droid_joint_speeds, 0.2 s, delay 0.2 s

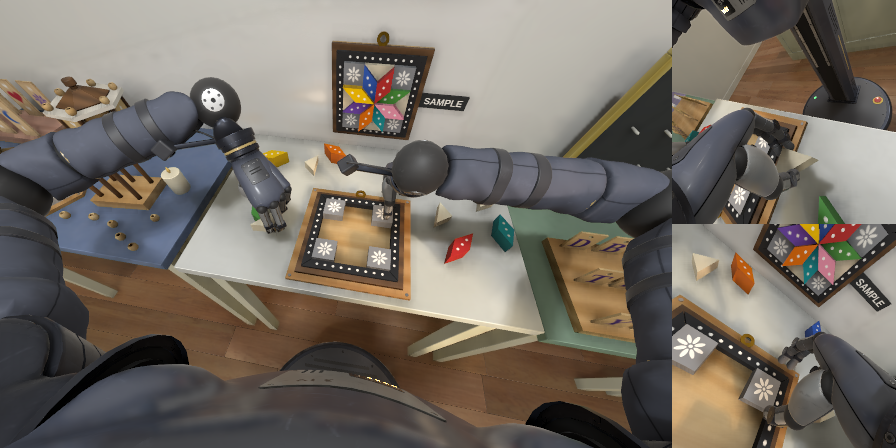R joints 84 31 -88 122 48 -93 91, 484 -57 73, 0 0 -100, 100 -4 0, 59, tips 15 10 125, 24 83 126, 7 83 126, -10 41 62, -21 39 57. L joints 77 57 -74 112 121 -89 -76, 379 188 93, 0 1 -100, 68 74 1, 23, tips 15 -26 124, 24 -63 125, 7 -64 125, -10 -41 57, -22 -41 52. Torso joints 592. Base. Camera 121 10 492, 56 8 -83, 14 -99 0

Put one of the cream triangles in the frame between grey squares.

[0.02, 0.08, 0.07, -0.09, 0.08, -0.36, 0.41, 0.39, 0.000, 0.000, 0.000, 0.000, 0.000, 0.000, 0.000, 0.000, 0.000, 0.000, 0.000, 0.005, 0.000, 0.000, 0.000, 0.02, -0.13, -0.05, 0.04, -0.22, 0.46, 0.73, 0.91, 0.000, 0.000, 0.000, 0.000, 0.000, 0.000, 0.000, 0.000, 0.000, 0.000, 0.000, 0.000, 0.000, 0.000, 0.000, 0.001, 0.000, 0.000, 0.00]
